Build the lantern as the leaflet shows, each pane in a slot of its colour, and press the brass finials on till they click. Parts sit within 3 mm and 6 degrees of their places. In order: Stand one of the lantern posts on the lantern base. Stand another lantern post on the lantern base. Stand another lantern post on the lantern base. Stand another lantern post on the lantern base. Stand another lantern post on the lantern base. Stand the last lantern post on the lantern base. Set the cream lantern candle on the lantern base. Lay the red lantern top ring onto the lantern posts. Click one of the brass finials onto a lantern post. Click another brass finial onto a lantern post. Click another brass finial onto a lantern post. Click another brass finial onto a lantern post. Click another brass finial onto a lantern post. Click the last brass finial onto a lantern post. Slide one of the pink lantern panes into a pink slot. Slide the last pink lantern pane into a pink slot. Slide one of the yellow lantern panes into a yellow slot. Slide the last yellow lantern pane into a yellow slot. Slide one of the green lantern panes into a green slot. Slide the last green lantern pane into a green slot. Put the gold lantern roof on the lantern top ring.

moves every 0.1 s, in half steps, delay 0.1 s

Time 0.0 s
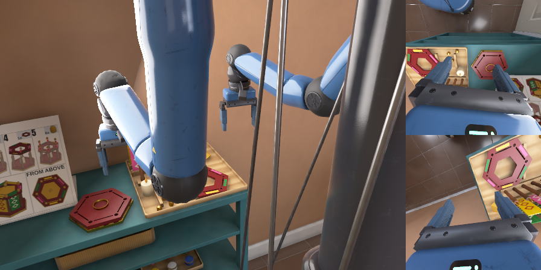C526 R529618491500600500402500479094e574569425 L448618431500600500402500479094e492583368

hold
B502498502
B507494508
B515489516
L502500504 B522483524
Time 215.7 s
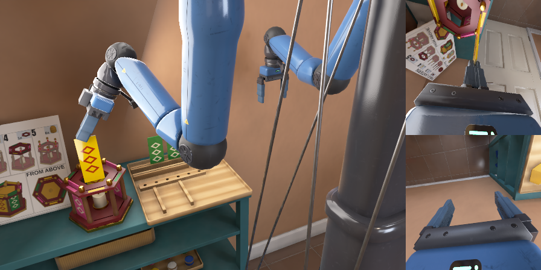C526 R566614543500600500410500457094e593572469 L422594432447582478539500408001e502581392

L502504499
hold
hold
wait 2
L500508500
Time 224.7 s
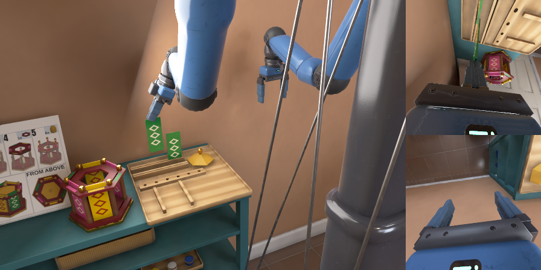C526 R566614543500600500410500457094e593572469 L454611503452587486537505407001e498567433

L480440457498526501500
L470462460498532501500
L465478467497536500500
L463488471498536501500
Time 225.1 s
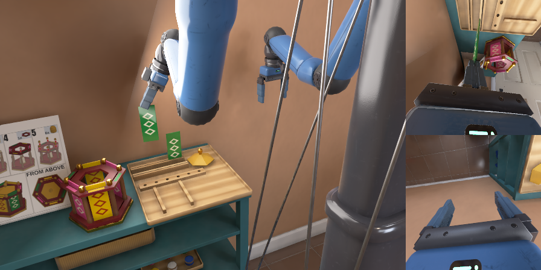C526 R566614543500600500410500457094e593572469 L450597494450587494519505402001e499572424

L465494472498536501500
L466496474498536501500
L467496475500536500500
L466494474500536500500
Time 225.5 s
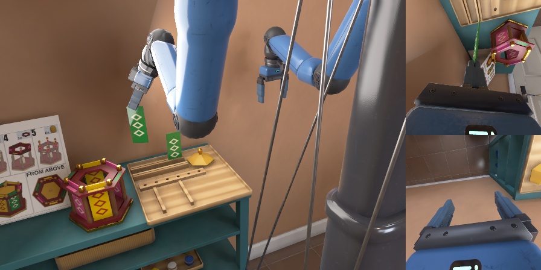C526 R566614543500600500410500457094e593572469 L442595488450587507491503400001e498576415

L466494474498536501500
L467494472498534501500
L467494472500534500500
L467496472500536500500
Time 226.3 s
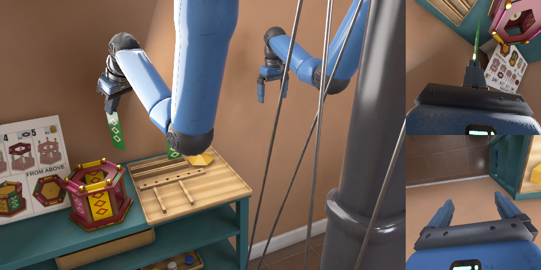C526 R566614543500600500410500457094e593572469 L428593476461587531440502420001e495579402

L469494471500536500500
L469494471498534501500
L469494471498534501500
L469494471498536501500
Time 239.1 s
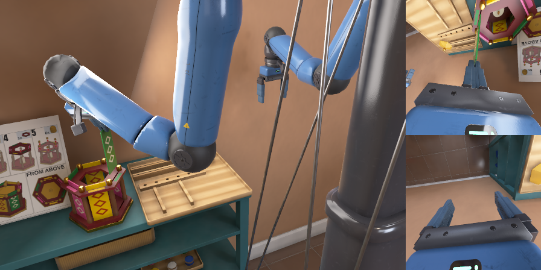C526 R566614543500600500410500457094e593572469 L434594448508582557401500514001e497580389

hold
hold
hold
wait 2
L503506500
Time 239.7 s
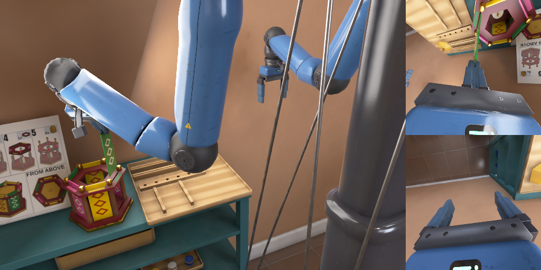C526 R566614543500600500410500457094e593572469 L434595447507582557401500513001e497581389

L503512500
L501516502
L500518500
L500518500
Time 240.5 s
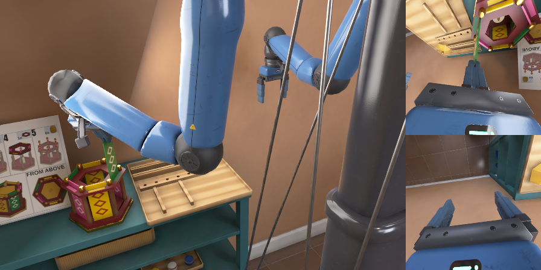C526 R566614543500600500410500457094e593572469 L434602448507582557401500513001e500581388

hold
L500500500
hold
L500502500
L500512500
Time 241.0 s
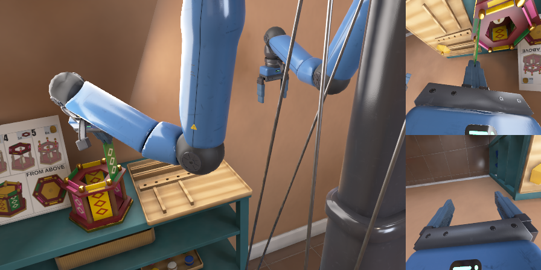C526 R566614543500600500410500457094e593572469 L434603448507582557401500513001e500581388

L500524500
L502542499
L502556499
L500560500
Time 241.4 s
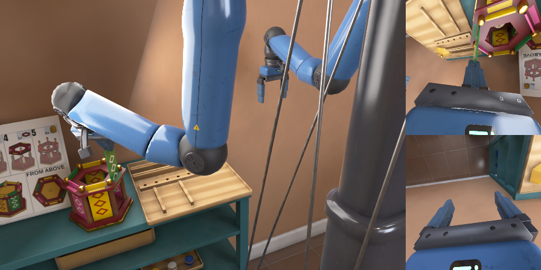C526 R566614543500600500410500457094e593572469 L434610448508582557401500513001e502581387

L500560500
L502556499
L500552497
L500540497
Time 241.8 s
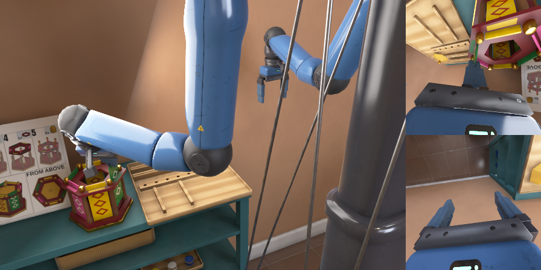C526 R566614543500600500410500457094e593572469 L434623448508582557401500513001e504581386

L500528500
L500520500
L500516500
L500510500
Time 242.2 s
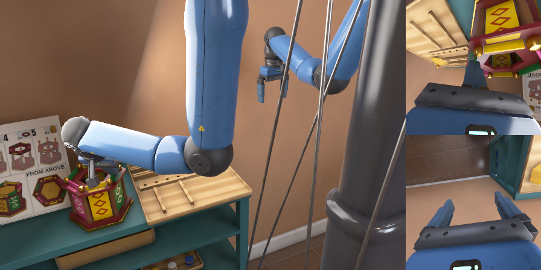C526 R566614543500600500410500457094e593572469 L434629448507582557401500513001e505581386

hold
hold
L500500500
hold
hold
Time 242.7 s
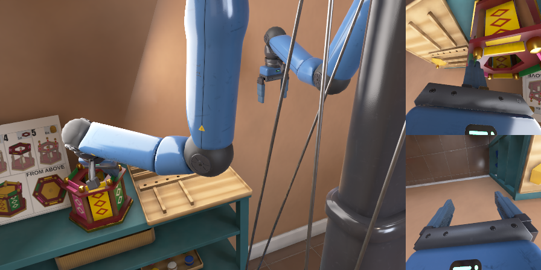C526 R566614543500600500410500457094e593572469 L434630448507582557401500513001e505581386

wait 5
L500500500500500500512
hold
hold
hold
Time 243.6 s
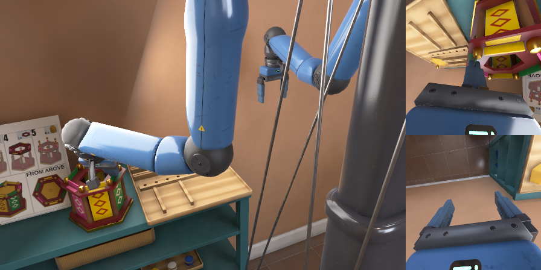C526 R566614543500600500410500457094e593572469 L434630448507582557401500513001e505581386

hold
hold
L500496500
L502482499
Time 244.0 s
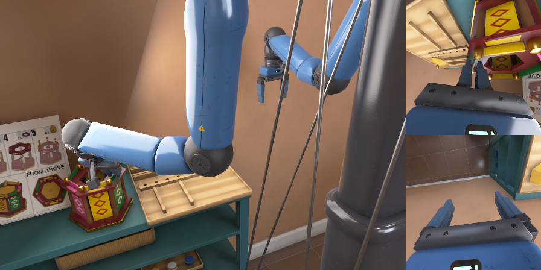C526 R566614543500600500410500457094e593572469 L434630448507582557401500513013e505581386

L505468503498500501500
L520458522496500501500
L537460542494500499522
L555480561493502501500
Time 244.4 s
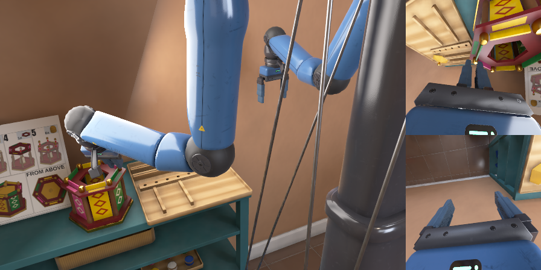C526 R566614543500600500410500457094e592572469 L437623451507583555401500512013e505581386

L565502574490502500500
L567518577488500502500
L566526575488500502500
L566530575490500500500
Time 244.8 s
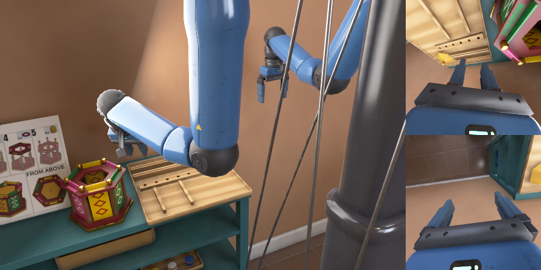C526 R566614543500600500410500457094e593572469 L451624467506588548401500513035e507581386

L565530576491500502500
L566532575491500502500
L566532575490500500500
L566530575490500500500
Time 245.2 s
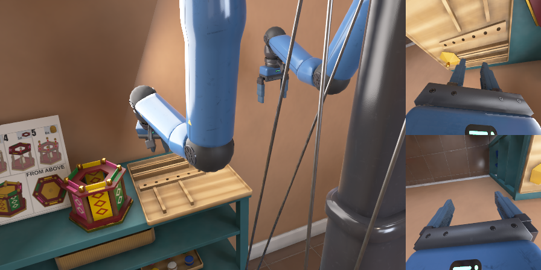C526 R566614543500600500410500457094e592572469 L466631483505591541401500513035e505581390

L566530575490500500500
L566530575490500500500
L566530575490500500500
L564530572490502500500
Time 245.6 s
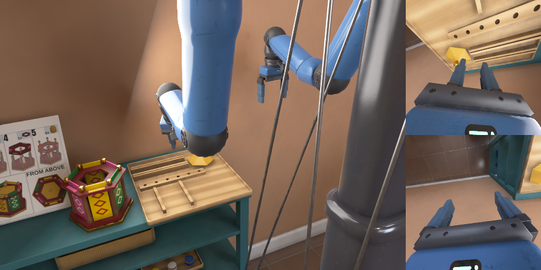C526 R566614543500600500410500457094e593572469 L480638500504594533401500513035e503579402

L559526566491502502500
L547520552493500501500
L534514539494500499500
L524510527497500500500
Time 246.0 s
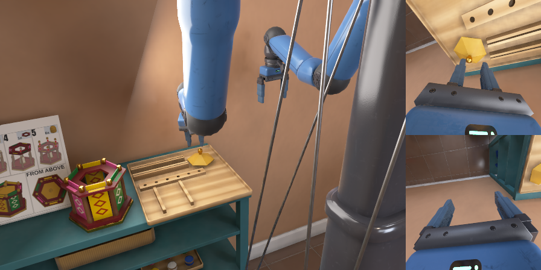C526 R566614543500600500410500457094e593572469 L492644513504596527401500513035e503575418

L517506517
L508504509500500500500
L504502505
hold
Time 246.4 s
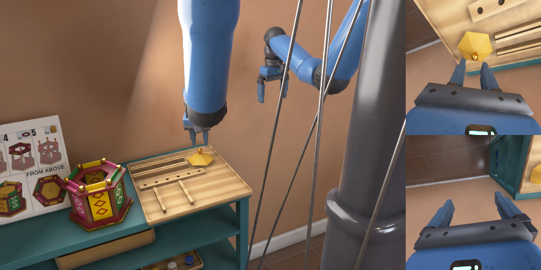C526 R566614543500600500410500457094e593572469 L495645517503597526401500513035e504572424

hold
hold
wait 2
L497512500
L496524501
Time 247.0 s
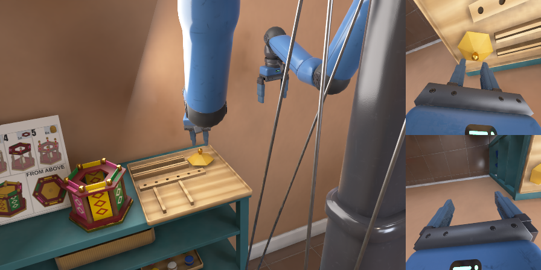C526 R566614543500600500410500457094e593572469 L495646517503596526401500513035e504572424

L497532503
L498534501
L500528500
L500518500
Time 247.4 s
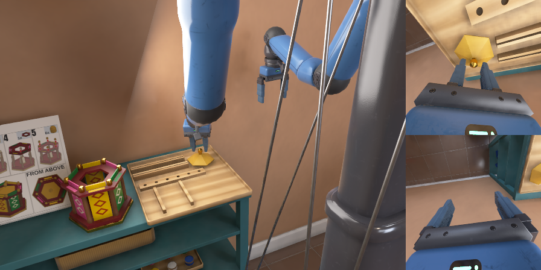C526 R566614543500600500410500457094e593572469 L494653517504597526401500513035e503571427

L500510500
L500506500
hold
hold
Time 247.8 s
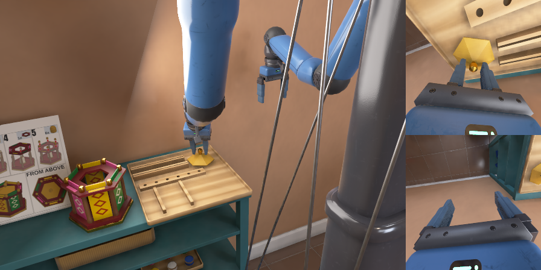C526 R566614543500600500410500457094e593572469 L494655517504596526401500513035e503570428

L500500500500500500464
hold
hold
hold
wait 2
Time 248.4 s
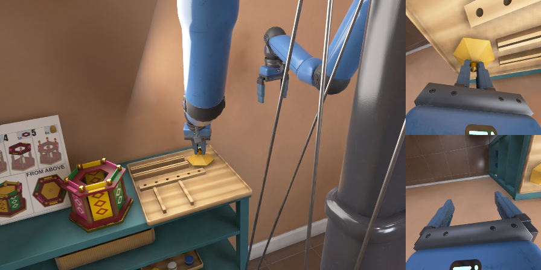C526 R566614543500600500410500457094e593572469 L494655517504597526401500513017e503570428

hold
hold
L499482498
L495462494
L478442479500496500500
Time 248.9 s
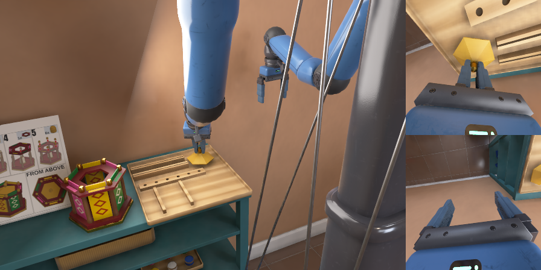C526 R566614543500600500410500457094e593572469 L494653517504596526401500513016e503571427

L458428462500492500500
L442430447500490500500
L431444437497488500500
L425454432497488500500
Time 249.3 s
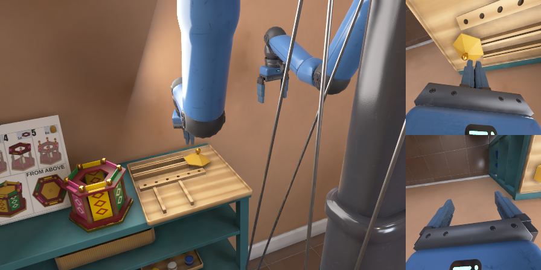C526 R566614543500600500410500457094e593572469 L484638508502596526400500507000e502575417

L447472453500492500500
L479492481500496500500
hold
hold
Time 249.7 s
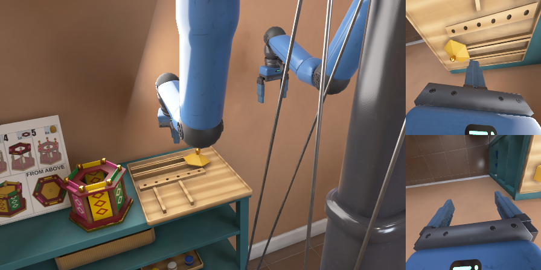C526 R566614543500600500410500457094e592572469 L475633500501596526400500502000e501578409

L507494505
L512492511500496503536
L526508523498492510500
L541526534496488514500
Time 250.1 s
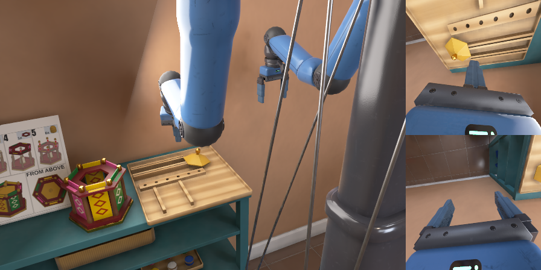C526 R566614543500600500410500457094e593572469 L477633502498597526400498500000e501577410

L547534542496486514500
L545536543494486512500
L536532532496490511500
L526522523498494507500
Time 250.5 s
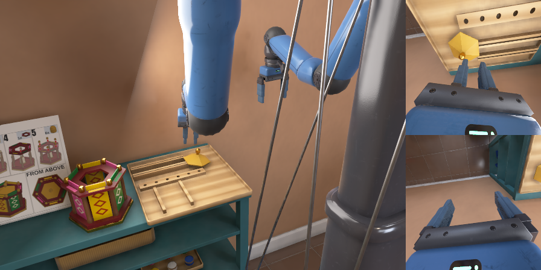C526 R566614543500600500410500457094e592572469 L487640511486597521401488490033e504575419

L517514515498496504500
L510510510500496503500
L508506507
L504504502
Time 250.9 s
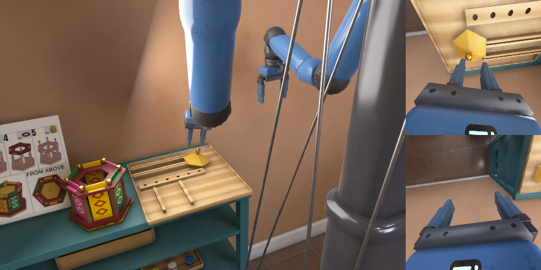C526 R566614543500600500410500457094e593572469 L490644514482596519402485487036e506572424

hold
hold
hold
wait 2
L504510502498500501500
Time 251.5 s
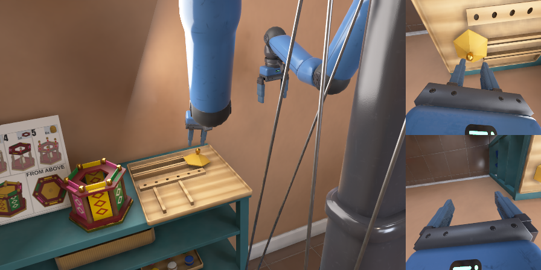C526 R566614543500600500410500457094e593572469 L491644514482596520402485487036e506572424

L508524504
L505532503
L503532500
L502528499
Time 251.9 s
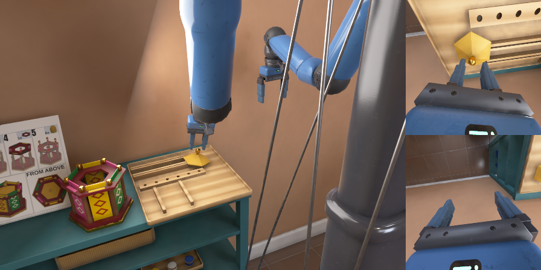C526 R566614543500600500410500457094e593572469 L492650515482597519402484487036e507571427

L500520500
L500512500
L500506500
hold
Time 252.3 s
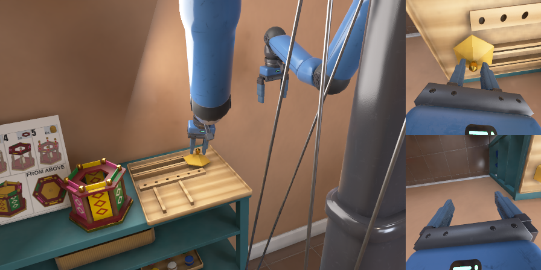C526 R566614543500600500410500457094e593572469 L492654515482597519402484487036e507570428

hold
L500500500500500500464
hold
hold
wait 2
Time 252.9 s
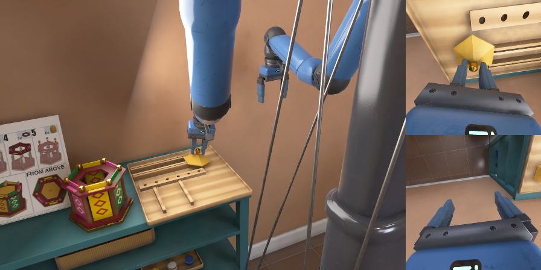C526 R566614543500600500410500457094e593572469 L492654515482597519402484487022e507570429

hold
hold
hold
L500484497
L495464494
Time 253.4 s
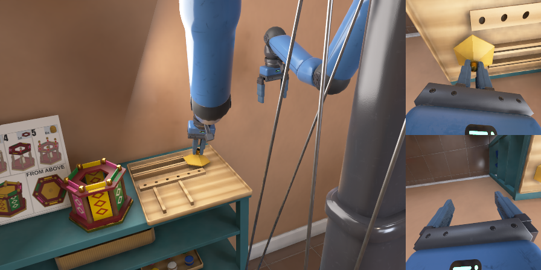C526 R566614543500600500410500457094e593572469 L492654515482597519402484487016e507570429

L479442481502496499500
L461428465502492499500
L444430450502488496500
L432442439502486496500
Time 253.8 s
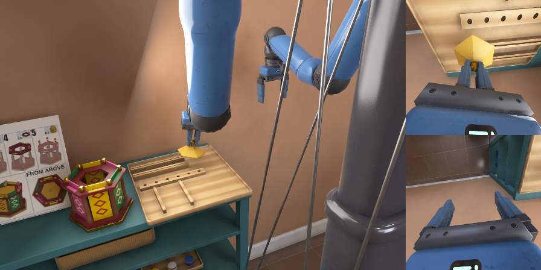C526 R566614543500600500410500457094e593572469 L488642511482596519402485484016e505574421

L426452434502486496500
L423458434500486497500
L423464431500484497500
L423466431503484497500
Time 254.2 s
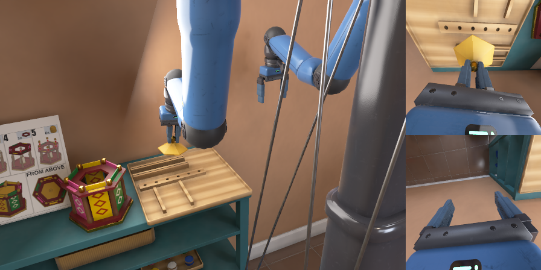C526 R566614543500600500410500457094e592572469 L472631497484597519404489474016e502578409

L423464431503484497500
L423464431502484496500
L423464431502484496500
L425464432503484497500
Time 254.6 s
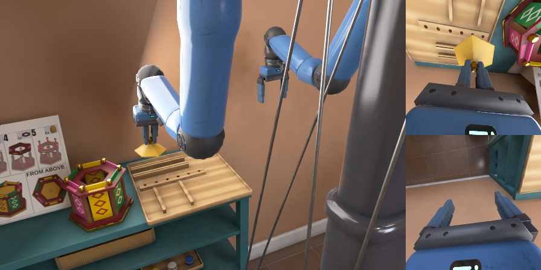C526 R566614543500600500410500457094e593572469 L453622480485597519408493461016e501580401

L423464434502484499500
L422464432502484499500
L422466432503484497500
L422472432503486497500
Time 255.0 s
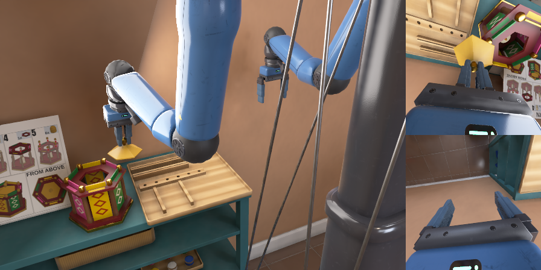C526 R566614543500600500410500457094e593572469 L436615465484597520413496450016e498580397

L425486432503486497500
L428504437503486497500
L447524453502488499500
L469536471500492500500
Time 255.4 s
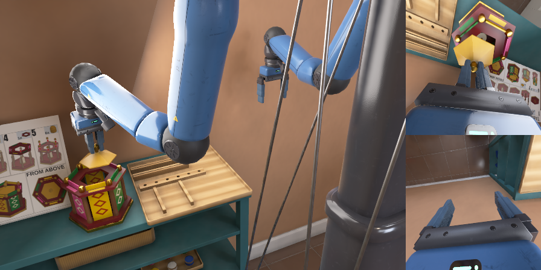C526 R566614543500600500410500457094e593572469 L420613451485597521419500441016e493579396

L487534487
L497524497
L500514500
L500508500
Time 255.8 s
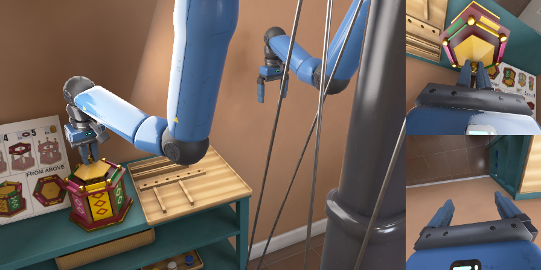C526 R566614543500600500410500457094e593572469 L417620448484597520420500440016e493579395

L500504500
hold
hold
hold
hold
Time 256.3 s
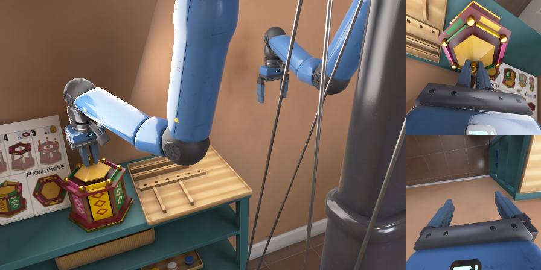C526 R566614543500600500410500457094e593572469 L417621448484597520420500440016e493579395

L500506500502500499500
L500514500500500497500
L500518500
L501518502
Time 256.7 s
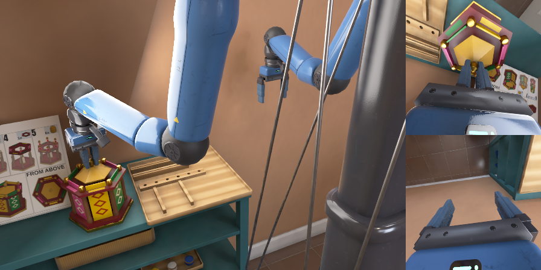C526 R566614543500600500410500457094e593572469 L417623448485597520420501440016e493579395

L501510502
L500502500
hold
hold
L500500500500500500516
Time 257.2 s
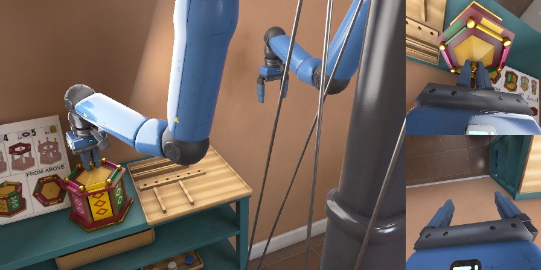C526 R566614543500600500410500457094e593572469 L417625449485597520420501440016e493579395

hold
hold
hold
hold
hold
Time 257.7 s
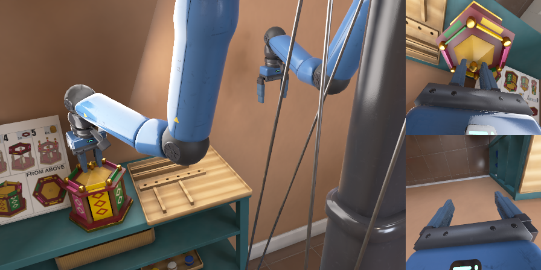C526 R566614543500600500410500457094e593572469 L417625449485597521420501440032e493579395

L502492499
L502480499
L502460493
L507438484501500502500
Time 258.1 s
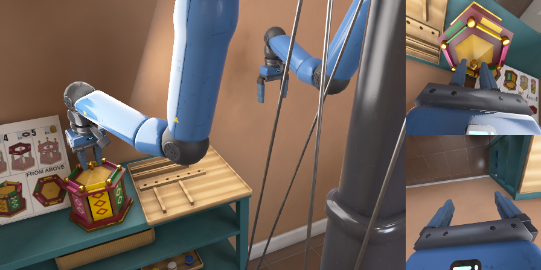C526 R566614543500600500410500457094e593572469 L417622448485597520420501440032e493579395

L515426467504500502500
L522424454505500503500
L524432447507500505500
L524442450505500503500
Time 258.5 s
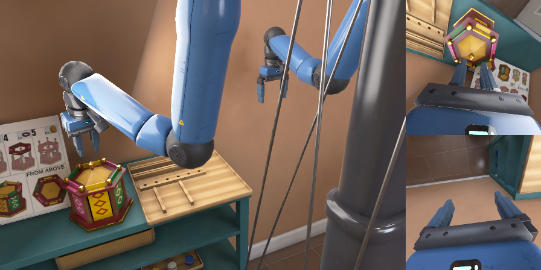C526 R566614543500600500410500457094e592572469 L421606441483596524420501440032e495580392

L520452458503500503500
L515464467503500503500
L510476477
L507484484
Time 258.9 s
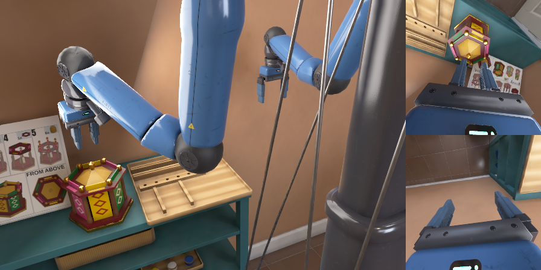C526 R566614543500600500410500457094e593572469 L425597432480594527420500440032e500581389

L505490491500500500500
L503496495
L502498496
hold
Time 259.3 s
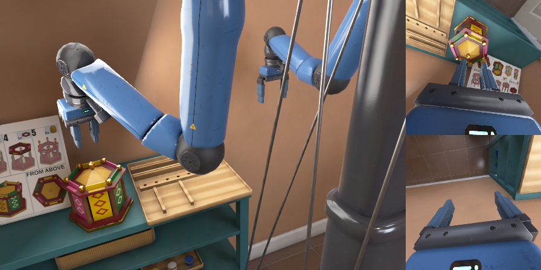C526 R566614543500600500410500457094e593572469 L426595430480594527420500440032e501581388

hold
hold
hold
hold
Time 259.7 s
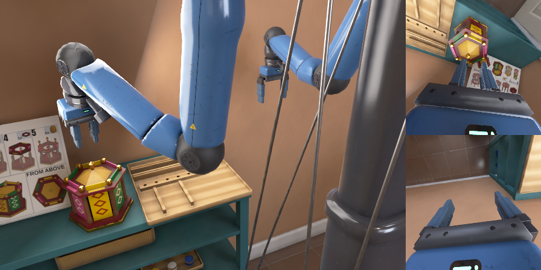C526 R566614543500600500410500457094e593572469 L426595430480594527420500440032e500581388

hold
hold
hold
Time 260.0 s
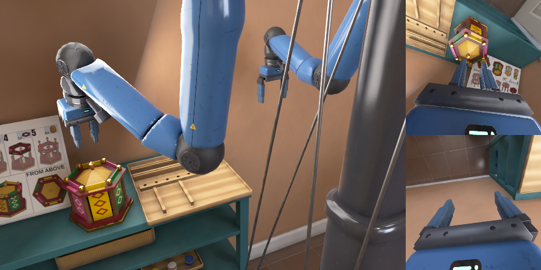C526 R566614543500600500410500457094e593572469 L426595430480594527420500440032e500581388

hold
hold
L500500500
done
